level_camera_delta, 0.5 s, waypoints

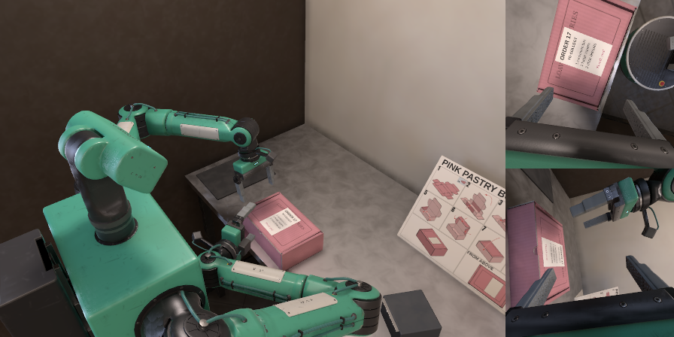R -64 879 893, 49 9 87, 8 -100 6, 110. L -44 895 1059, 12 99 -11, -77 2 -64, 110. Base. Camera 1083, -4 61 79, 100 7 0

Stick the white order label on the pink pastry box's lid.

R500500500500500500500 L467460563490479495500 B500500500
